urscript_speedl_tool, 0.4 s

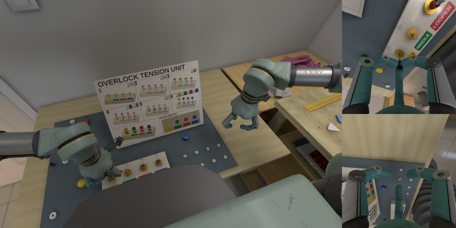R 253 521 359, 0 100 0, -11 0 -99, 36, tips 0 -26 132, 23 13 133, -23 13 133. L -222 568 181, 0 100 0, 98 0 -20, 9, tips 0 13 132, 10 -5 132, -11 -6 132. Base. Head -18 51. Camera 657, 0 78 62, 100 0 0

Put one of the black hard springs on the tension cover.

speedl(in_tool([0.000, 0.000, 0.000, 0.00, 0.00, 0.00]), a=5) # right
rq_move(190) # right
set_thumb([0.000, 0.000, 0.000]) # right
set_index([0.000, 0.000, 0.000]) # right
set_middle([0.000, 0.000, 0.000]) # right
speedl(in_tool([0.001, 0.001, 0.059, 0.00, 0.00, 0.00]), a=5) # left
rq_move(255) # left
set_thumb([0.000, 0.000, 0.000]) # left
set_index([0.003, 0.000, 0.002]) # left
set_middle([0.000, 0.000, 0.000]) # left
set_base([0.000, 0.000, 0.000])
set_head([0.00, 0.00])
